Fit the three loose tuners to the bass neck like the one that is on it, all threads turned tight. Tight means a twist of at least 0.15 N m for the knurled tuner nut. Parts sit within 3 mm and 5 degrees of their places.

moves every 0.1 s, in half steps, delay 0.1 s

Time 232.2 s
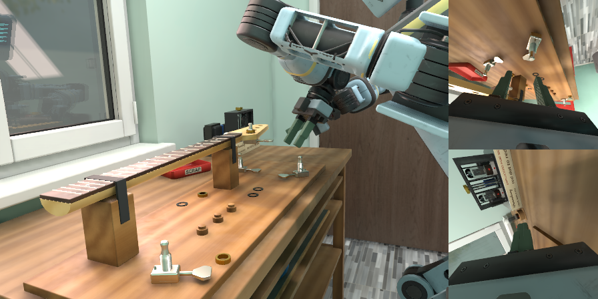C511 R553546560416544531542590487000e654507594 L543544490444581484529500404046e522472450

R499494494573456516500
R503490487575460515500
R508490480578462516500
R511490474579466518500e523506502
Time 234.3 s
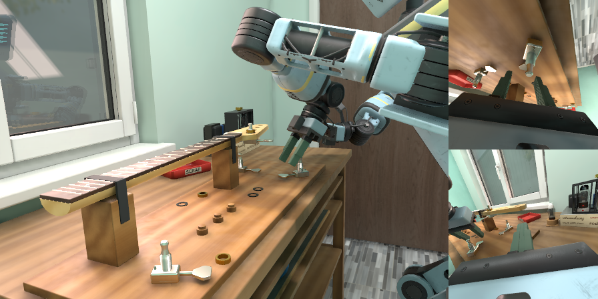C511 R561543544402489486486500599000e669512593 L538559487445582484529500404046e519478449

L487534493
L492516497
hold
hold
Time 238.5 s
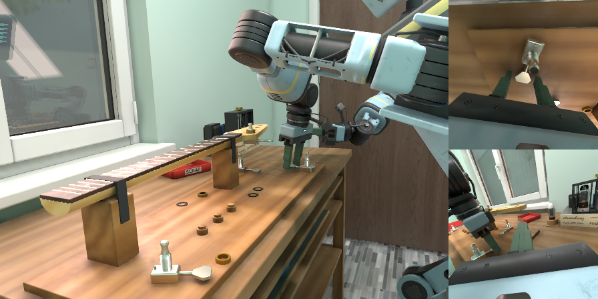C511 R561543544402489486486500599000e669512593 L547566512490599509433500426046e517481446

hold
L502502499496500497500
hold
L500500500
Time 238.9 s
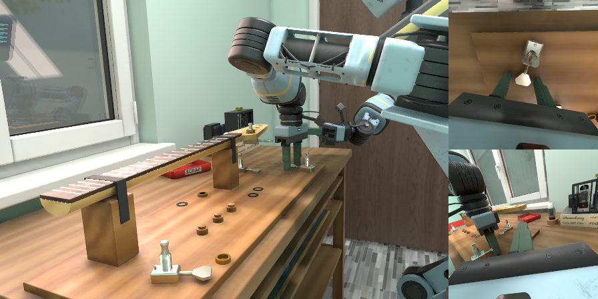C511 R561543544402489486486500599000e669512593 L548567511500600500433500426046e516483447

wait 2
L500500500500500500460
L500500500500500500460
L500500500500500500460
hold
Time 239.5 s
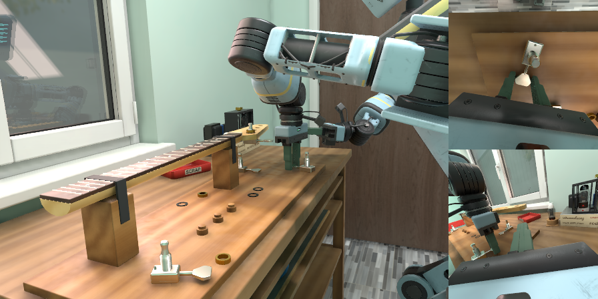C511 R561543544402489486486500599000e669512593 L548567511500600500433500426032e516484447

hold
hold
L499492498500504500500
L502484495500512500500
L511478486500540500500
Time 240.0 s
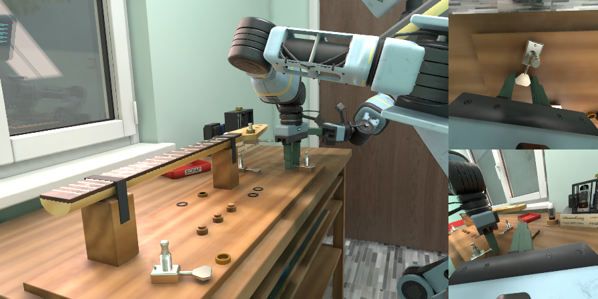C511 R561543544402489486486500599000e669512593 L548565511500600500431500427031e516483447

L519476475500568500500
L522476468500586500500e495486482
L525478465500596500500
L527480464500600500500
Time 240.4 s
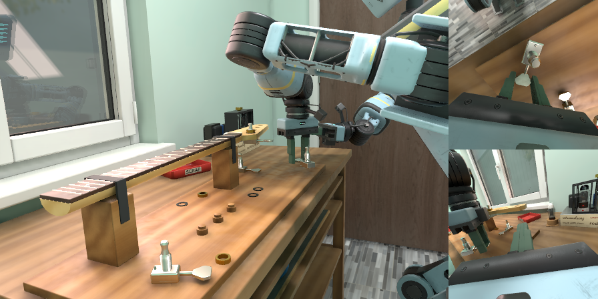C511 R561543544402489486486500599000e669512593 L552560506500600500404500473031e515481444

L525482465499600498500e493498481
L519484470499600498500e494496483
L510486479500600500500e495498487
L491492496500598500500e496508493
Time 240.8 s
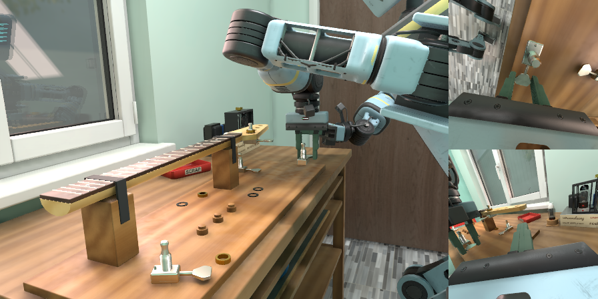C511 R561543544402489486486500599000e669512593 L557557498500600500412500547031e513480439

L471498513500596500500e494514492
R495500489 L461500520500596500500e495514494
R489500474 L459502521500596500500e493520495
R480500443 L457500522501594502500e494520496
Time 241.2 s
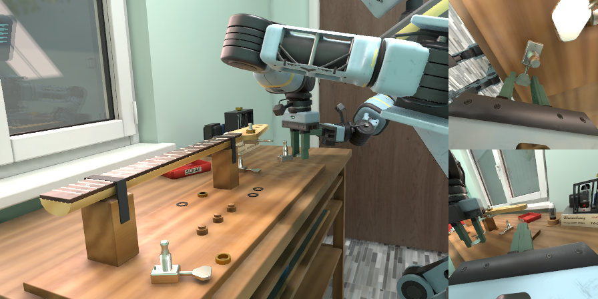C511 R560543543402489486486500599000e668513593 L551556501500600500466500594031e512483437

R467502414499500503500 L454502524501590502500e497512499
R462508398 L446504521500566500500
R462504398e389546471 L440500519500534500500
R472500418e411532471 L450498517501514502500
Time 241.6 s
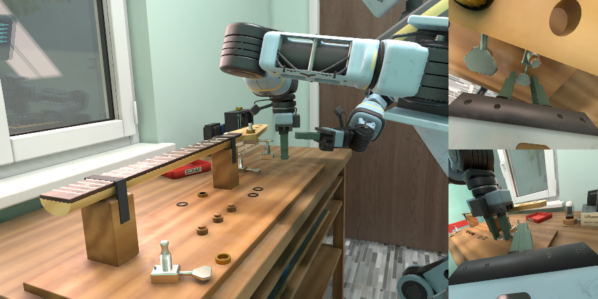C511 R553544524402488486486500599000e650519592 L539556506500600500522500598031e511486436

R483502450e447518480 L471500508
R494502479 L487500505
R499500494
hold
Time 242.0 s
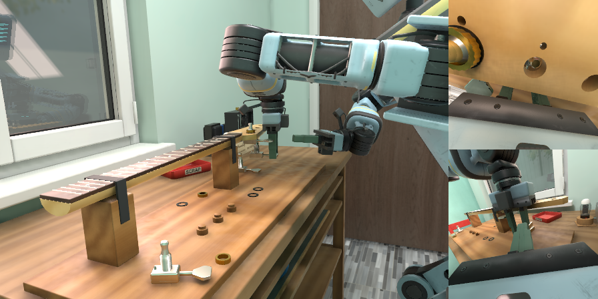C511 R550544515402488486486500599000e636524587 L533556508500600500525500597031e510487436

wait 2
R500500500501500502500 L497494499
L495488496501500502500
R500500500 L493480495
L493472495501498502500
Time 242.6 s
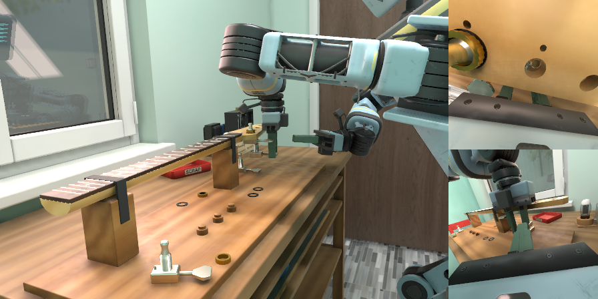C511 R550544515402487486486500599000e636524587 L533555507499600500525500597031e510487435

L495472496
L499478498
L500488500
hold
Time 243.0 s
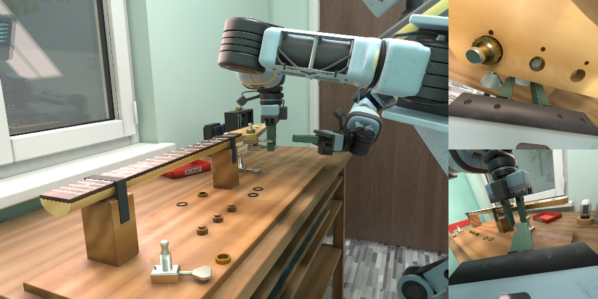C511 R550544515402487486486500599000e636524587 L532550506498600501524499597031e510484433

hold
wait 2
L499502503503502505500
L497502504505502513500
L498498501505500513500
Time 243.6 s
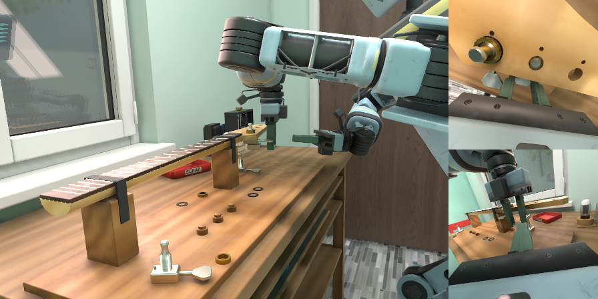C511 R550544515402487486486500599000e636524587 L532550507497600502525499597031e510484433

L497496499503500510500
L497496499
L500496500499500498500
L501494502499500494500
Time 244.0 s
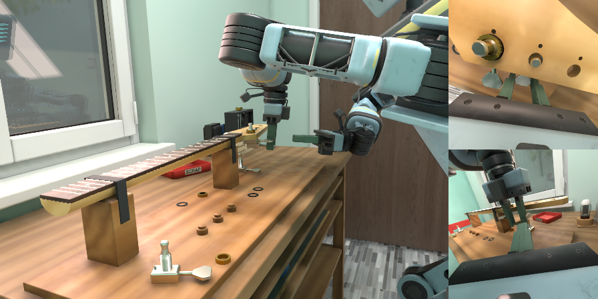C511 R550544515402487486486500599000e636524587 L531549507490599504525499597031e511482434

L503492501498500492500
L503490501497500490500e500494496
L504488500496500488500
L503492501498500492500
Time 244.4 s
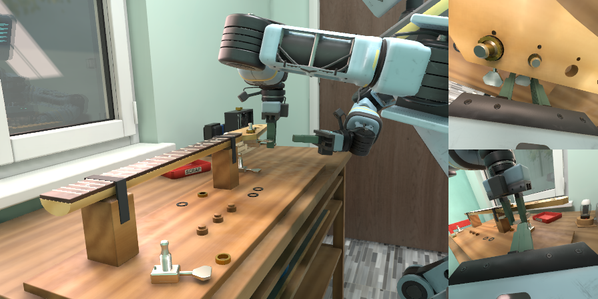C511 R550544515402487486486500599000e636524587 L532548507496600502525499597031e511482433

hold
L500500500
hold
hold
L500490500
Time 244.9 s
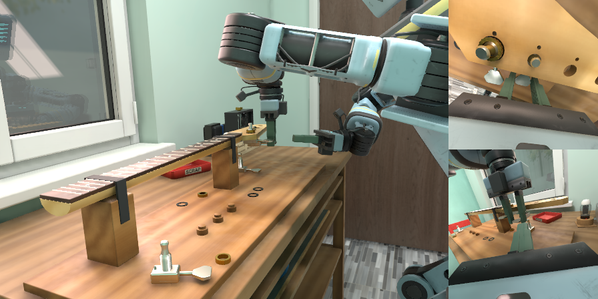C511 R550544515402487486486500599000e636524587 L532547507499600501525499597031e511482433

R496502500 L500484500501502502500
R476512497 L500482500
R452522493 L500486500
R431520488 L500492500
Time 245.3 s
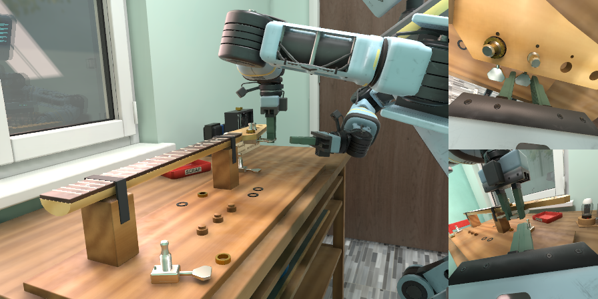C511 R546546514402487486486500599000e635525586 L532544507499600502525499597031e511481433

R419512487e441502472
R418504488e440494470
R420500489
R433498492
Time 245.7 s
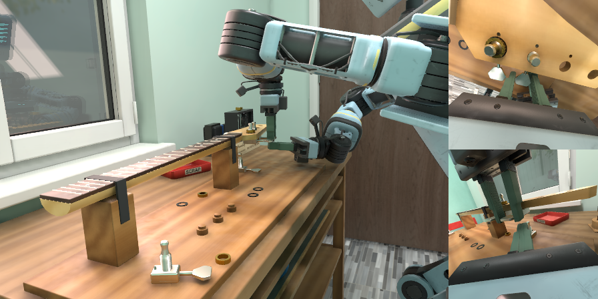C511 R528548512402487486486500599000e623526580 L532543507499600502525499597031e511481432

R452498493
R470494495
R487490497
R497488499
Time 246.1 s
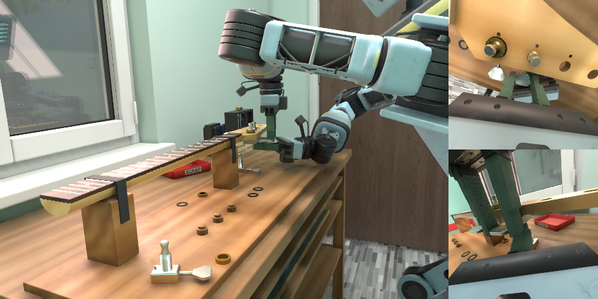C511 R519547510402487486486500599000e616526576 L532543507499600502525499597031e511481432

R500490500
hold
hold
R500494500
hold
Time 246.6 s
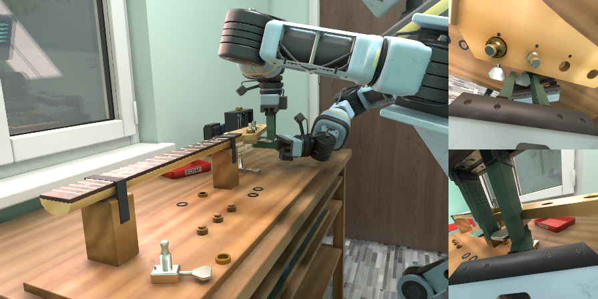C511 R519546510402488486486500599000e615525576 L532543507498600502525499597031e511481432

hold
L501502502500500500510
L501502502500500500506
R500494500
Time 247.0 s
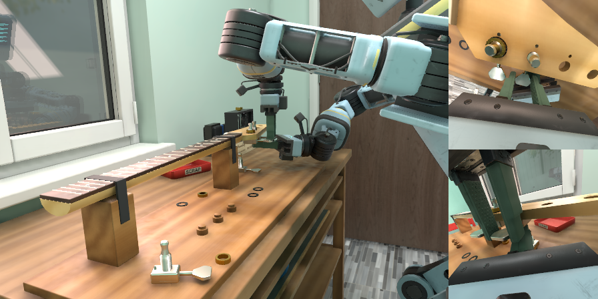C511 R519545510402488486486500599000e615524576 L532543507498600501525499597032e511481433

hold
hold
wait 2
L502490499500500500503
L501478497
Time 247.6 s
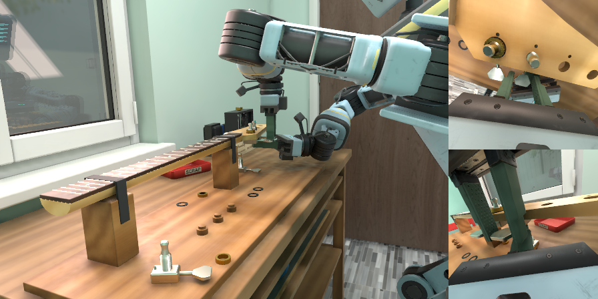C511 R519545510402489486486500599000e615524576 L532543507498600502525499597037e511481433

L500454491499494503500
L498440479498486505500
L494460445498480510500e500466455
L488490412497478511500e491478426
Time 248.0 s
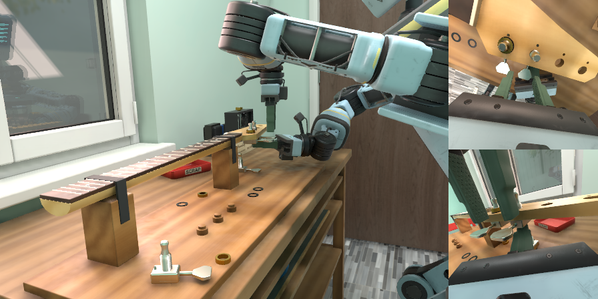C511 R519545510402489486486500599000e615524576 L532535505496600501520500598040e512476431

L486510390498476510500e490490411
L486520386499476512500e492498401
L486522384499476512500
L486522386499476512500
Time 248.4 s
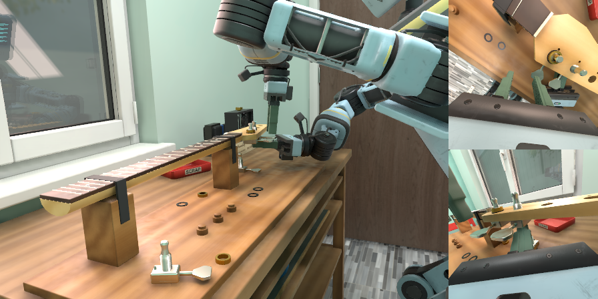C511 R519545510402489486486500599000e615524576 L529535483488599499502502600040e510473411

L482530395499476512500
L476544409499476512500e507526422
L467568440499476512500
L462584470499478512500
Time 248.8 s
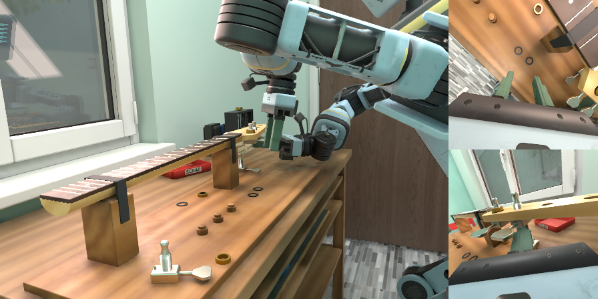C511 R519545510402489486486500599000e615524576 L524543460480598496484501599040e510478390

L468570485500484509500
L481540494501490506500
L494516496
L499504498
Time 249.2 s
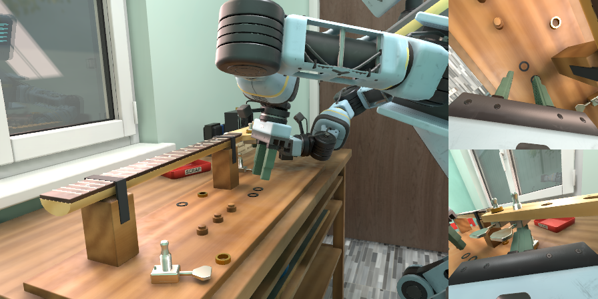C511 R518545510402489486486500599000e615524576 L518557455474596493471499596040e509486388

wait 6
L502498499
hold
hold
hold
L492510497
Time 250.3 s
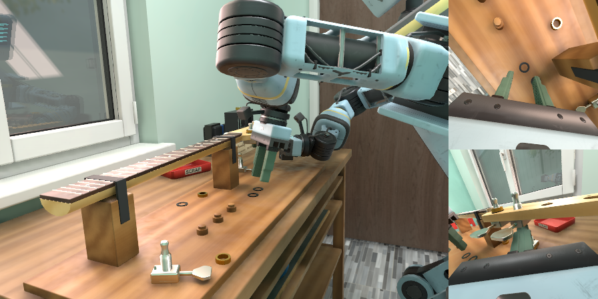C511 R519545510402489486486500599000e615524576 L517557455474596493471499596040e509486388

L482522496
L474534493
L473542491e500516491
L483534493
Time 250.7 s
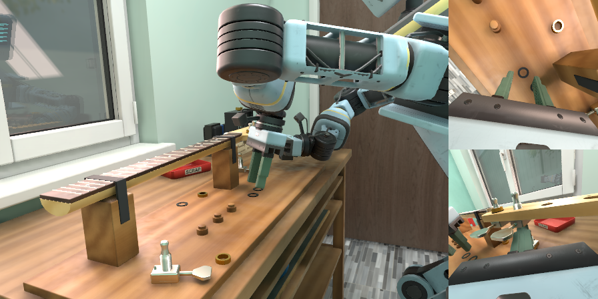C511 R519545510402489486486500599000e615524576 L514562454474596493471499596040e509489387

L495516498
L500506500
hold
hold
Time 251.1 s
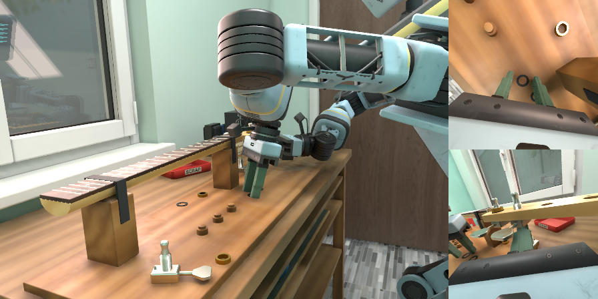C511 R519545510402489486486500599000e615524576 L511566454474596493471499596040e509490386

hold
R500494500
hold
hold
L500504500501500502481
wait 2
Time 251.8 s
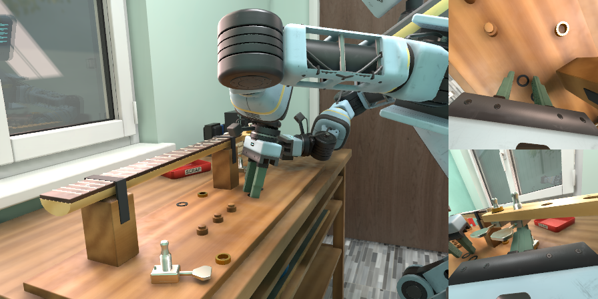C511 R519545510402489486486500599000e615524576 L511566453473596493471499596030e509490386

hold
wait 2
L500498500
L502492499
L504484500502494499500
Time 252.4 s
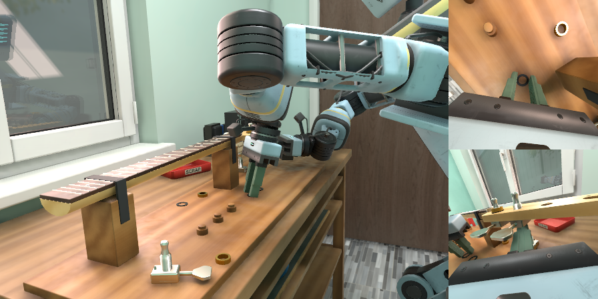C511 R519545510402489486486500599000e615524576 L511566454473596493471499596025e509490386

L513474503503482496500
L528442510505456493500
L542412521509432491500e502456526
L541408544507420492500e498446548
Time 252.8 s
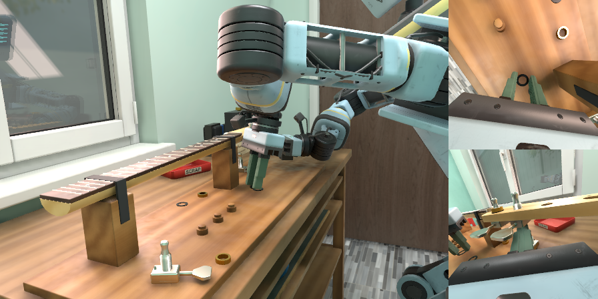C511 R519545510402489486486500599000e615524576 L514559455477597491455497589025e509488387

L533416569504416491500e496450576
L527428587502414490500e498456593
L521436599501414493500e505460607
L520438604497416495500e514460610
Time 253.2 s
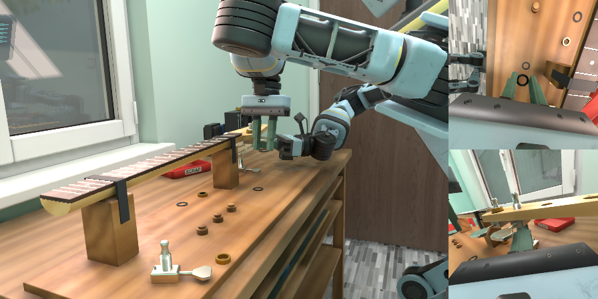C511 R519545510402489486486500599000e615524576 L522541468492599485411499545025e509477402

L521438604494416496500e522464608
L521438606490414498500e531466610
L517442604488418499500e537474607
L497468591489434501500e532494594
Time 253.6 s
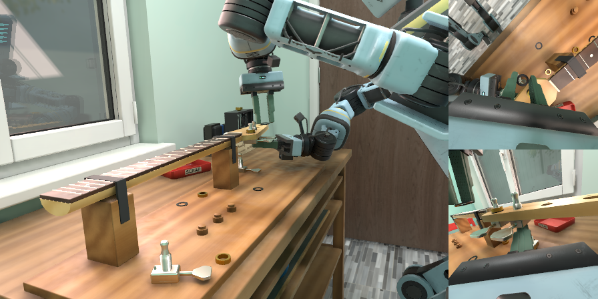C511 R519545510402489486486500599000e615524576 L526527491507598480402503482025e514469427

L477498574492452502500e525512579
L468520548496474500500e513522552
L472524524e504518525
L481516507
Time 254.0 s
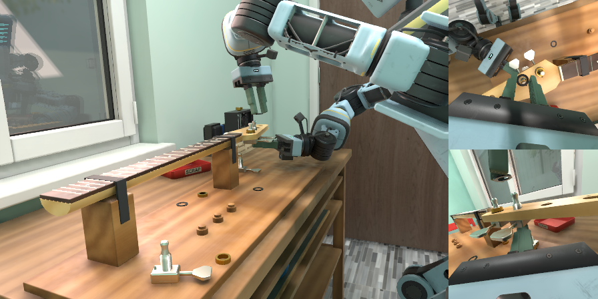C511 R519545510402489486486500599000e615524576 L524524508515596477415501447025e519470444

hold
hold
L501500497
hold
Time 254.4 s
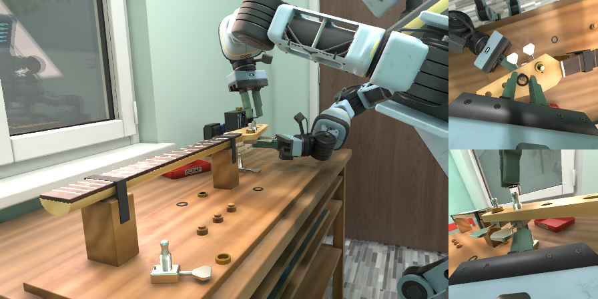C511 R519545510402489486486500599000e615524576 L521526509515596477415501447025e519471445

hold
hold
L502508499505500504500
L502518499508500507500
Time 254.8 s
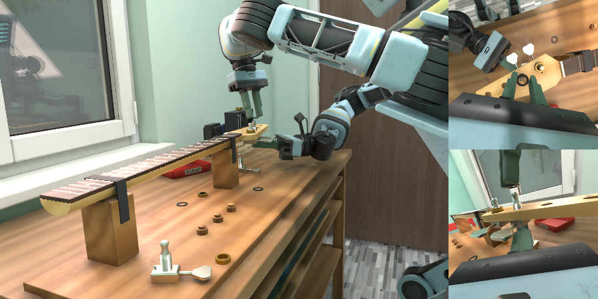C511 R519545510402489486486500599000e615524576 L521527509515596478415501447025e519471445

L501522497513500509500
L501524497515500508500
L501522497513500509500
L502518499511500508500
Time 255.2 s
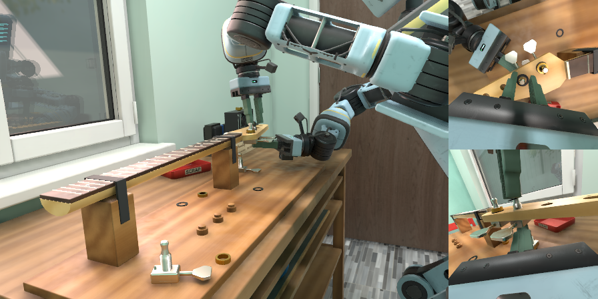C511 R519545510402489486486500599000e615524576 L521532509508599487415500447025e517471440

L502510499506500504500
L502506499
L501504502
L499504503496500497500
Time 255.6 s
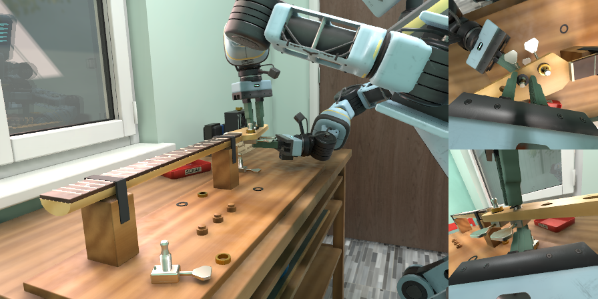C511 R519545510402489486486500599000e615524576 L521534509506599491415500447025e515471437

L501504502490500494500
L502502499484500490500
L502502499481500489500
L502504499484500490500
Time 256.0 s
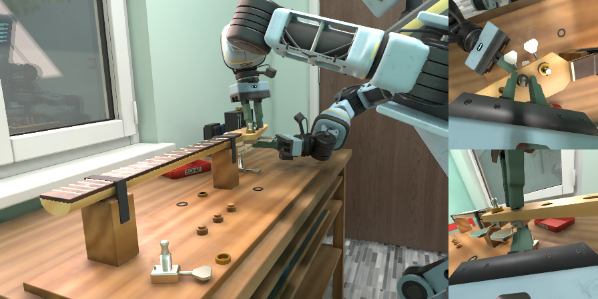C511 R519545510402489486486500599000e615524576 L521535509511598482415500447025e516474441

hold
hold
L502500499500500500500
hold
L500500500500500500511
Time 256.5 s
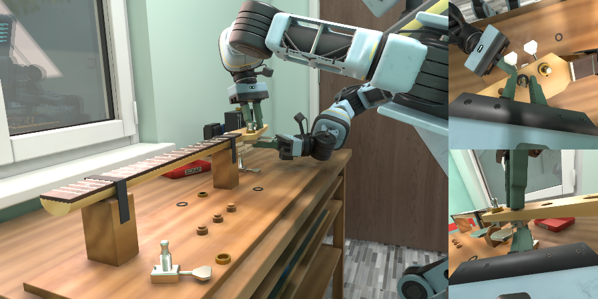C511 R519545510402489486486500599000e615524576 L521535509515596477415500447025e518475445

hold
hold
hold
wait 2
L502492499500500500504e504490500
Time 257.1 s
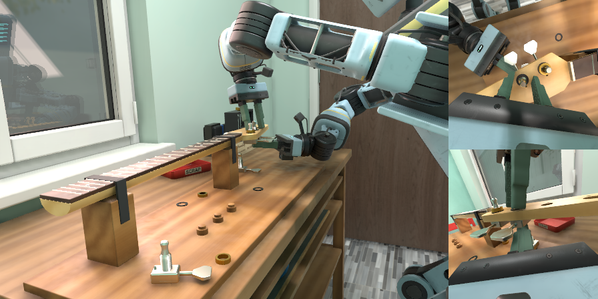C511 R519545510402489486486500599000e615524576 L521535509515596477415500447036e518476445

L502480499
L502454499501498502500
L500436496499492503500
L496440475501482506500
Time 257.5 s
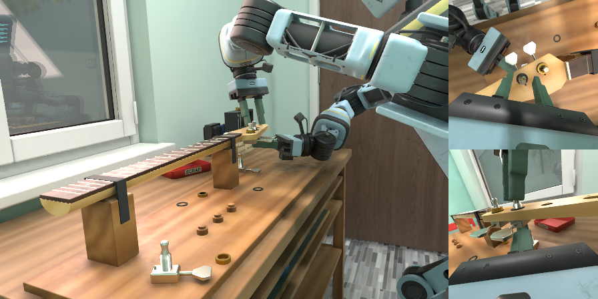C511 R519545510402489486486500599000e615524576 L521530509515596477415500447040e519473445

L491458448500474509500e490464440
L483490419500468509500e480470413
L479518398501466511500
L478530387501464511500
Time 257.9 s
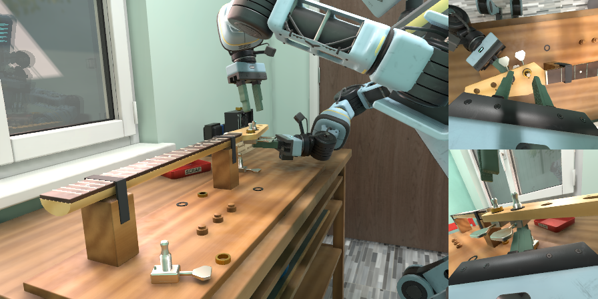C511 R519545510402489486486500599000e615524576 L519522498513597480426495432040e517465433

L480530387500464509500e475522380
L479528389500466509500e482532381
L479528389502466508500e488546380
L479530389502464508500
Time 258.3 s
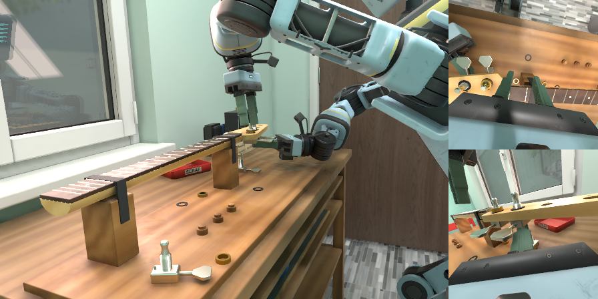C511 R519545510402489486486500599000e615524576 L514529474510598484448491415040e511469406

L478530387502464508500
L479528389502464508500e520556384
L479528389502466508500
L478530387501466506500
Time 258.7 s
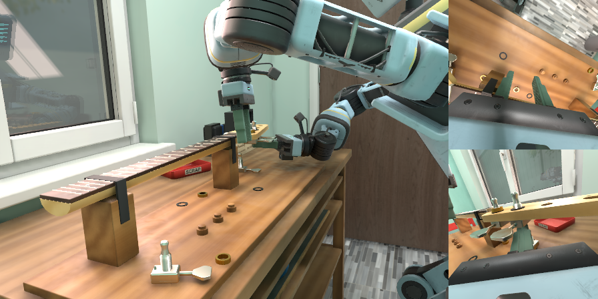C511 R519545510402489486486500599000e615524576 L509535449508599489474491404040e513480379

L479530389501464506500
L479530389502464508500
L480530391504466507500
L479530389503464505500
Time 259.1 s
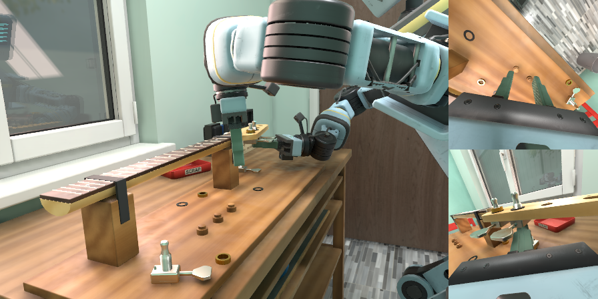C511 R519545510402489486486500599000e615524576 L504542425505600493501493400040e524493356

L479530389503464505500
L478530387503464505500
L479528389503464505500
L478528392505466504500
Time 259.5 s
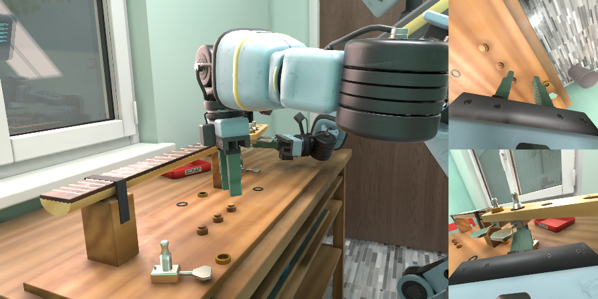C511 R519545510402489486486500599000e615524576 L499549400503600497529496404040e542505340

L481528397505468504500
L487520426502476504500
L492510457501486502500
L495504482
